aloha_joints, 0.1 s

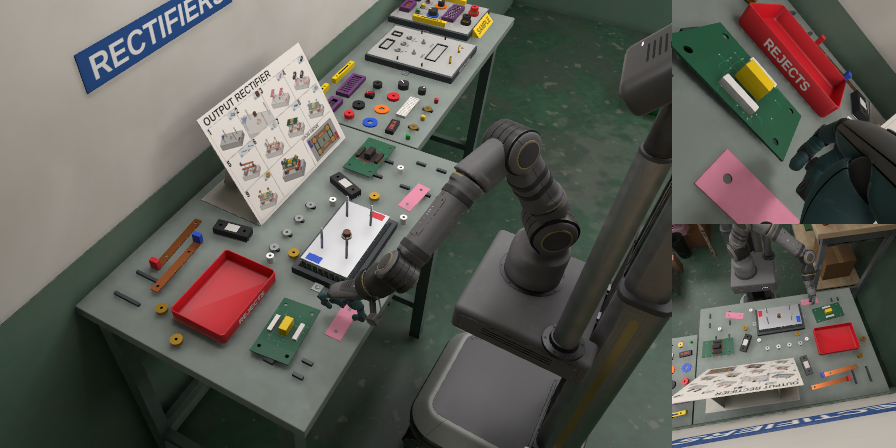R joints -33 25 33 105 -65 50 100, 359 369 25, 2 0 -100, 100 7 2, 31, tips 13 9 91, 13 69 91, 6 36 62. Torso joints 421. Base. Camera -17 999 1032, 37 -60 -71, -85 -53 0
[-0.582, 0.438, 0.568, 1.839, -1.128, 0.876, 1.742, 0.38, 0.013, 0.009, 0.091, 0.013, 0.069, 0.091, 0.006, 0.036, 0.062, 0.421, 0.000, 0.000, 0.000]

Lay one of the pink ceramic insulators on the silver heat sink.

[-0.584, 0.440, 0.566, 1.843, -1.133, 0.872, 1.749, 0.38, 0.012, 0.009, 0.091, 0.013, 0.070, 0.091, 0.006, 0.036, 0.061, 0.421, 0.000, 0.000, 0.000]
